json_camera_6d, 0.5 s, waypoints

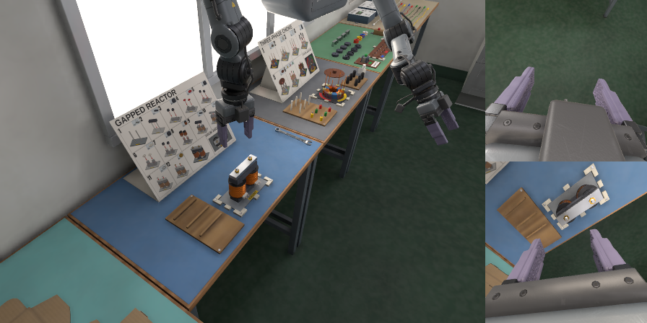R -19 -69 899, 1 75 66, 86 -34 38, 70. L 637 -89 986, 52 84 11, -68 49 -54, 94. Base. Camera 799, -1 -75 -66
{"right": {"position": [-0.019, -0.069, 0.899], "rotation": [-0.513, -0.565, 0.646, 0.859, -0.343, 0.381], "gripper": 0.070}, "left": {"position": [0.637, -0.089, 0.986], "rotation": [0.511, -0.212, -0.833, -0.681, 0.491, -0.543], "gripper": 0.094}, "base": [0.000, 0.000, 0.000]}

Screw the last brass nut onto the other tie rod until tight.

{"done": true}
